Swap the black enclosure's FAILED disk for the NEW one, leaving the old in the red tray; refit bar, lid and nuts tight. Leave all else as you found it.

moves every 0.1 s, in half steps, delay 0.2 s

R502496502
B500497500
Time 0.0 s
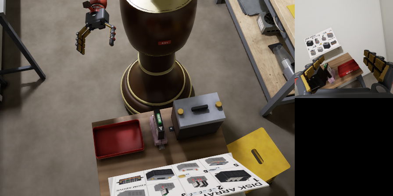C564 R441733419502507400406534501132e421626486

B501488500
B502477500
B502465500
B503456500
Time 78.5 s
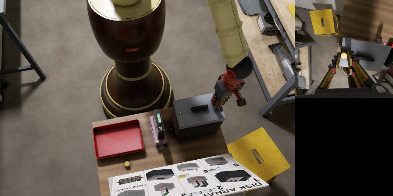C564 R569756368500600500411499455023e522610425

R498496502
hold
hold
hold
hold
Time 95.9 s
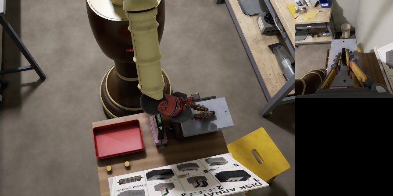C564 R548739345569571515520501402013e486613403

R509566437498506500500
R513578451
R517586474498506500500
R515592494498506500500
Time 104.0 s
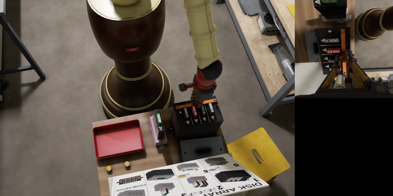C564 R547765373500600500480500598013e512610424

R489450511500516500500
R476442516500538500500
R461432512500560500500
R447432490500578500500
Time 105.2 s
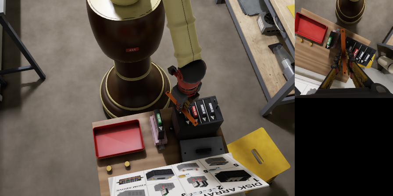C564 R527742357500600501583500556013e497599425

R452530424498592502500
R452544426498592502500
R451556430498592502500
R452572439498592502500
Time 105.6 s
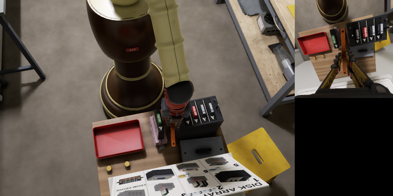C564 R518746341500600501600500495013e493606414

R455586447498588502500
R462600462496582500500
R469608475496576500500
R475614485496566502500
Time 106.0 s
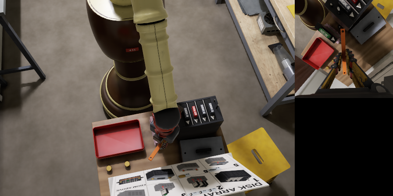C564 R508763326500600502573501431013e489624399

R483616492498558502500
R490610499498546500500
R494600501496538500500
R496580504496524500500
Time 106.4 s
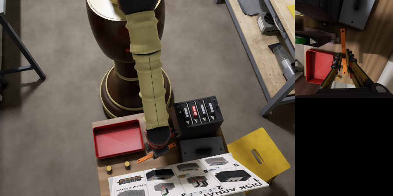C564 R504783323500600501539501408013e489637393

R498560504498514500500
R500542504
R500532502
R500518504
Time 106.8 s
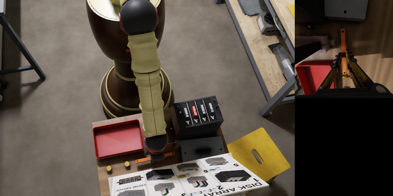C564 R503802323500600501520501402013e489652388

hold
hold
R498498502
R498496502500500500515
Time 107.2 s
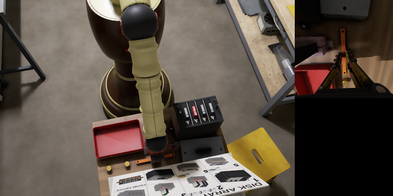C564 R503805323500600500520500402013e489654388

hold
hold
hold
hold
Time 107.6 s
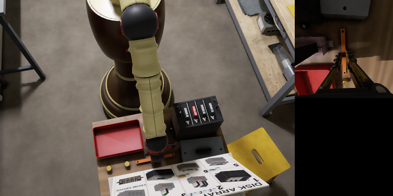C564 R503805323500600500520500402013e489654388

hold
hold
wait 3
R498472502500500498528
R496444500501500494500
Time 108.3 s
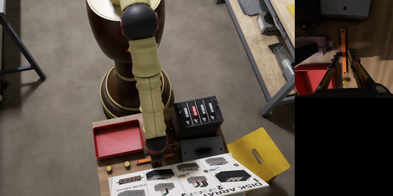C564 R503805323500600500520500402028e489654388

R490410495502500482500
R485394494505500470500
R488380495508500463500
R498378498510500459500
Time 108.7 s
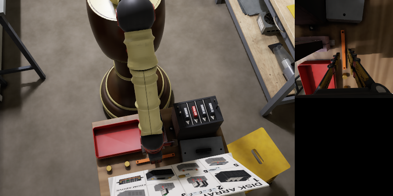C564 R502793322507600501520499402029e487646389

R517384508511500457500
R533390516511500455500
R549400531511500457500
R562410543508500461500
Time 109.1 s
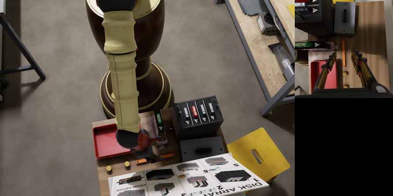C564 R504768323537593507520499402056e474630394

R572426556508500465500
R579440567507500469500
R582456575507498473500
R586468582507498477500
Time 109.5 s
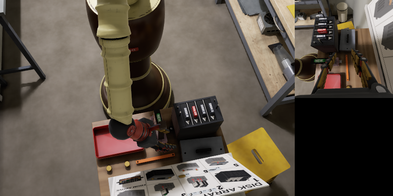C564 R517753333558581511520499402056e474622399

R583484587506500483500
R579496591503500486500
R567508590503500490500
R552514582
